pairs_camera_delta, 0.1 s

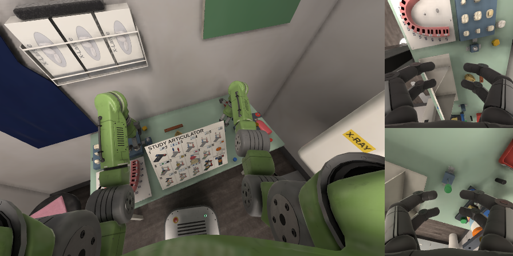R 224 -44 889, 0 56 83, 71 -59 40, 38, tips 18 -27 130, 18 27 130, -18 27 130, -18 -26 131. L -269 62 675, 0 56 83, -16 -82 55, 49, tips 18 32 130, 18 -32 131, -18 -32 130, -18 32 131. Base. Head -7 56. Camera 1659, 0 -56 -83

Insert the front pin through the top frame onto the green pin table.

R: position x=+0 y=+3 z=+3 grip=-4 thumb thumb_x=+0 thumb_y=+3 thumb_z=+0 index index_x=+0 index_y=-3 index_z=+0 middle middle_x=+0 middle_y=-3 middle_z=+0 ring ring_x=+0 ring_y=+3 ring_z=+0 | L: position x=+0 y=+0 z=+0 rotation rx=+0.1 ry=+0.0 rz=+0.0 index index_x=+0 index_y=+0 index_z=+0 middle middle_x=+0 middle_y=+0 middle_z=+0 ring ring_x=+0 ring_y=+0 ring_z=+0 | base forward=+0 left=+0 turn_left=+0.0
